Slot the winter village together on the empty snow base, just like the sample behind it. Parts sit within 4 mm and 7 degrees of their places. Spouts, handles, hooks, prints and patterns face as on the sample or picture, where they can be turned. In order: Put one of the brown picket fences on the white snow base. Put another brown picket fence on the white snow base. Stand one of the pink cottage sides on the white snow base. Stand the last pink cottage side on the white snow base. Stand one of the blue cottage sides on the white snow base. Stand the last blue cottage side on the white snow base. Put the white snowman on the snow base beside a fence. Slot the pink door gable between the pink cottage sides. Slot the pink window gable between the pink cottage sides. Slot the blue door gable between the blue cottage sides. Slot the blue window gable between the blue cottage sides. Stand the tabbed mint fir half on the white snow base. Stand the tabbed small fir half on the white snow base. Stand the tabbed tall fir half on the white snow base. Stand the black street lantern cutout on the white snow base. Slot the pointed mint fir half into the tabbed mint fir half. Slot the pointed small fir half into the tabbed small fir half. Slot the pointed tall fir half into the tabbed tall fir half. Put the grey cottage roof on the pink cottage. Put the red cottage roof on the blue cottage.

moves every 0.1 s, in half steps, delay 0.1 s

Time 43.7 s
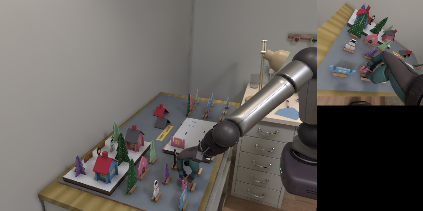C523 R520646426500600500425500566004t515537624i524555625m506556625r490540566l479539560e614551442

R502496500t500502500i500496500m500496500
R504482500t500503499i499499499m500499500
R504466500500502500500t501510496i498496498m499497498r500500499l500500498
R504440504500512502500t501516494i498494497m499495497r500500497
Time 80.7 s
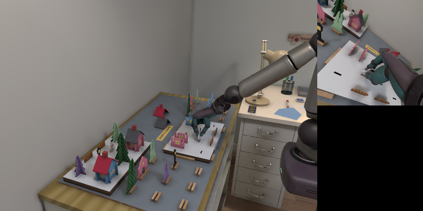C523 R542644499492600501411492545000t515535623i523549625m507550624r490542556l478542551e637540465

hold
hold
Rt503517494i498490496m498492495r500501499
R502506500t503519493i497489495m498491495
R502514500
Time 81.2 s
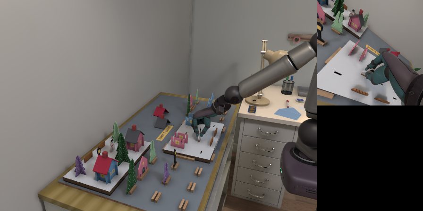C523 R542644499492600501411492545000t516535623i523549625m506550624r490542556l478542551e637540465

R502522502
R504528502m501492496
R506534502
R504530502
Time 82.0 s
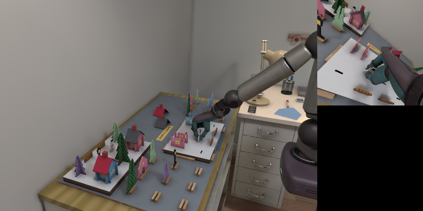C523 R542649499492600501411492545000t516535623i522548625m505549624r490543556l478542551e633541465

hold
Rt500510497i499494498m500496498
R504502500t501500500i500499500m500499500
Rt500498500i500502500m500502500
Rt500496500i500507501m500504500
R504500500t500490500i499515499m499514500r500499502l500499501
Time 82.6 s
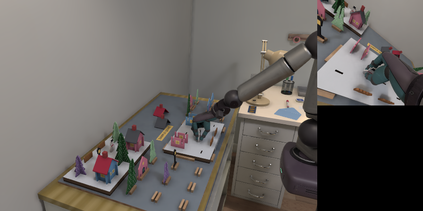C523 R542649499492600501411492545002t516533624i522549625m504551624r490543556l478542551e634541465

R502496502t499486500i500523498m500518500r500498506l501498505
R502482502t499492501i501517499m501515501r500499504l500499503
R502464502t499499501i502509500m502507501r500497504l501498505
R502438500r500499505l500499504
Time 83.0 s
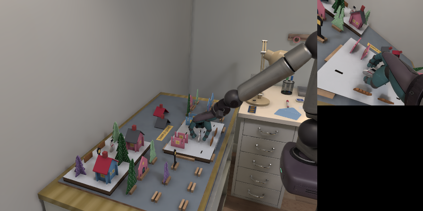C523 R542648499492600501411492545033t515521624i522570625m505568625r490541560l478541554e634541465

R500414498i501499500m501501500
R486392490r500501503l500500502
R471384475498500498500r500500502l501500501
R445392452r500500501l501500501
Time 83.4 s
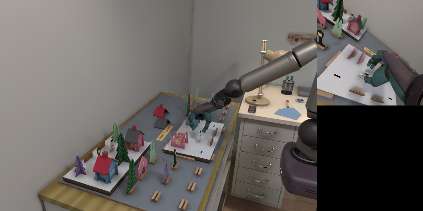C523 R541635499492600501411492545031t515524625i524570625m506570625r490540565l478539559e642540465

R424410432500498496500
R407434415500498496500
R395454407500498496500e423512466
R389472402
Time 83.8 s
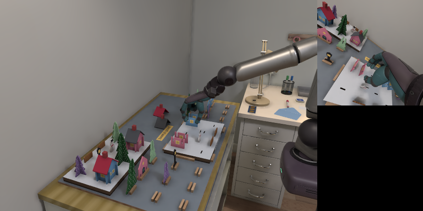C523 R529622489494600501411494545031t515524625i524570625m506570625r490540566l479539559e641540465

R387482400500498498500
R387492400500496498500
R387498400
R387504400498496498500
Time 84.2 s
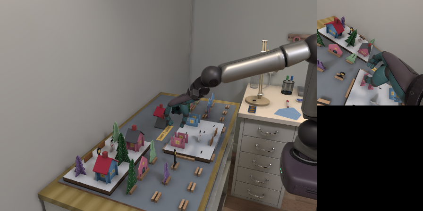C523 R512619473496600501410496544031t515524625i524570625m506570625r490540566l479539559e627543458

R387510400498498498500
R389520402498498498500
R393532407500498498500
R409546417500498498500
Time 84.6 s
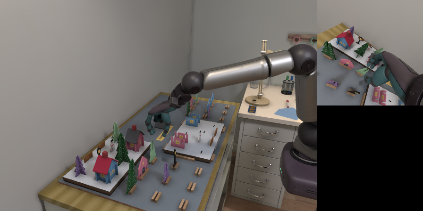C523 R494621458498600500410498543031t515524625i524570625m506570625r490540566l479539559e611550451

R426556434500498498500
R451558454498498498500
R471552473498498498500
R486536488
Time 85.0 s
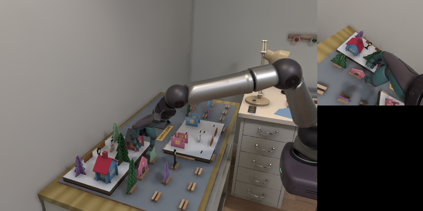C523 R482629448500600500409500542031t515524625i524570625m506570625r490540566l479539559e597560445

hold
hold
hold
hold
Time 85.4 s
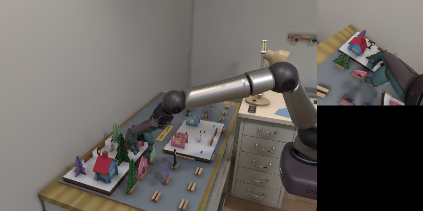C523 R481633446500600500409500541031t515524625i524570625m506570625r490540566l479539559e594563444

hold
R504498502
R504508504502498500500t500506500i500496500m500495500
R504526506502498502500
R504540506t500506500i500496500m500495500
R504542504t500505500i500495500m500495500
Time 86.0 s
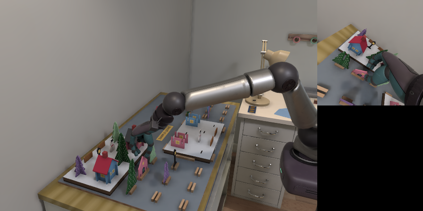C523 R481635447500600500409500541022t515529625i524566625m506566625r490540566l479539559e594563444

R504532502t500505500m500495500
Rt500505500i500495500m500495500
Rt500506500i500495500m500495500
R502502500t500506500i500495500m500495500
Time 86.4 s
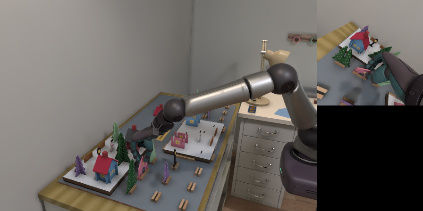C523 R481640447499600501409499540011t515535625i524561625m506560625r490540566l479539559e594564444

Rt500506500i500495500m500495500
Rt500506500i500495500m500495500
Rt500502499i500495500m500499500
Rt500504498i500499499m500499499
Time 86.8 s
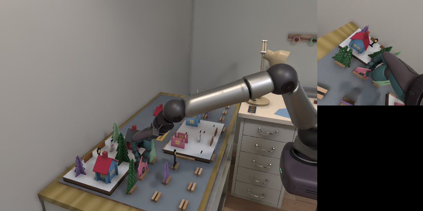C523 R481640447499600501409499540001t515539626i524556626m506555626r490540566l479539559e593564443

Rt501510496i499497498m500496497r500500499l500500499
Rt502517494i498495497m500493496r500500497l500500497
R502488500t502519493i498492497m499491496
R502472500r500500497
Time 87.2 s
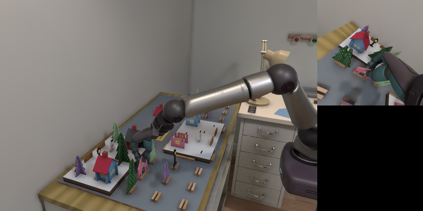C523 R481641447499600501409499540000t515541624i524555625m507555625r490540564l479539557e593564443

R504448500498502500500r500500497l501501498
R506422502l501501498
R516400512500500500500r500500497l501501498
R531384529r500500497l500500498
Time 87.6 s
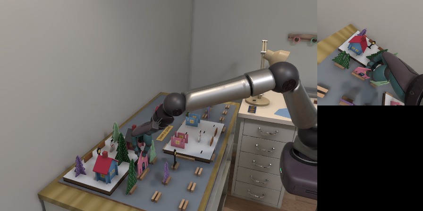C523 R481633447499600500409499541000t515541624i524555625m506555625r491540561l479540555e595563444

R552384550502500502500
R574396572r500501498l500500498
R591420589
R601444601502500502500
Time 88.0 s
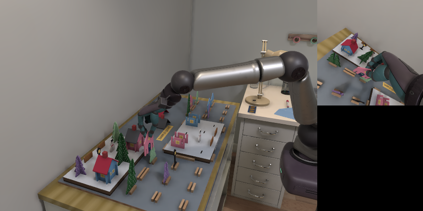C523 R489616455498600501409498541000t515541624i524555625m506555625r491540558l479540553e603555449

R607468607i498491497r499501499l500501499
R611484610502500504500
R613500610
R613512610r500501499l500501499
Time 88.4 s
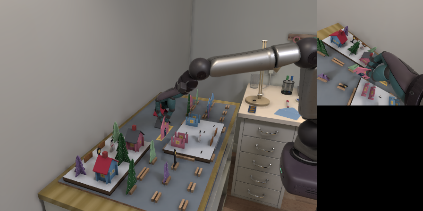C523 R505611471497600502409496541000t515541624i524555625m506555625r490541557l479541552e618546456

R605526603500500502500
R591538589502500502500
R570548566
R547552541502500502500
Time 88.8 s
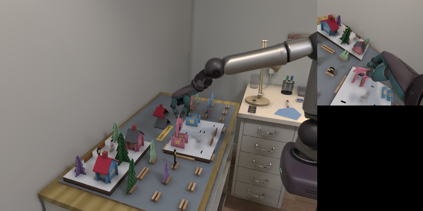C523 R520615486495600502409495541000t515541624i524555625m506555625r490542556l478542551e632542462

R525544523
R512528510
hold
R504504502
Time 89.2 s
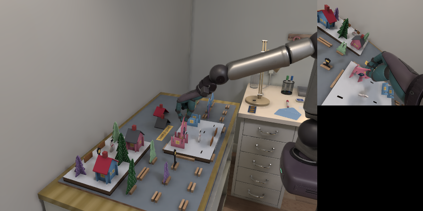C523 R524621490495600503409494541000t515541624i524555625m506555625r490542556l478542551e635541464

hold
hold
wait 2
R504500500498498502500
R506504500496496502500
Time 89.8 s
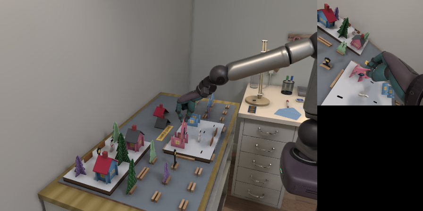C523 R524622490495600503409494541000t515541624i524555625m506555625r490542556l478542551e635541464

R506508500
R506510502
R504512502498500500500
R502516502
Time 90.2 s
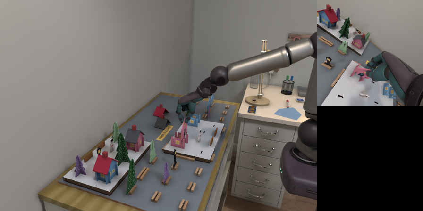C523 R525623490494600501408494539000t515541624i524555625m506555625r490542556l478542551e635541464

R502524500t501517494r500501500
R502530500
R504526500
hold
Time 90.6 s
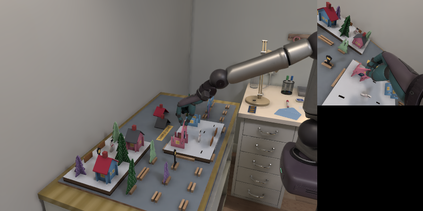C523 R524626490494600500408494540000t515541625i524555625m506555625r490543556l478542551e633541464

hold
hold
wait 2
R502508502
R502514502
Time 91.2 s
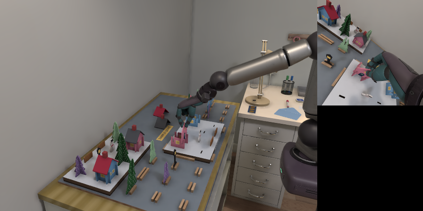C523 R525628490494600500408494540000t515541625i524555625m506555625r490543556l478542551e633541464

R502518502
R502522502
R504528502
R504536502
